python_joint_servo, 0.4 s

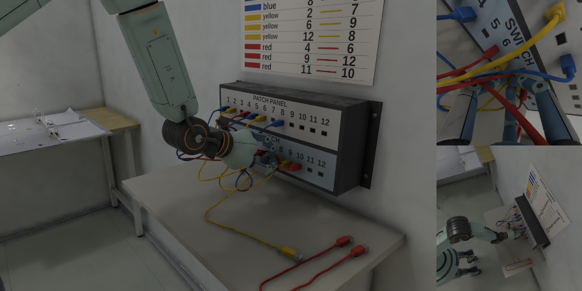R joints 2 41 114 -1 -46 62, 647 -22 120, 90 -2 -44, 19 -88 43, 10, tips 0 -16 146, 8 5 145, -11 9 145. Torso joints 284. Base. Camera 125 -531 414, 55 76 -34, 80 -59 -3
arm.servo_j([0.037, 0.716, 1.994, -0.017, -0.810, 1.076])
arm.gripper.move(0.010)
arm.move_thumb(0.000, -0.016, 0.146)
arm.move_index(0.008, 0.005, 0.145)
arm.move_middle(-0.011, 0.009, 0.145)
torso.move(0.284)
base.move(0.000, 0.000, 0.000)

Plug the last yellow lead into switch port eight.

arm.servo_j([0.037, 0.721, 2.006, -0.015, -0.840, 1.074])
arm.gripper.move(0.014)
arm.move_thumb(0.000, -0.014, 0.146)
arm.move_index(0.013, 0.007, 0.147)
arm.move_middle(-0.013, 0.007, 0.147)
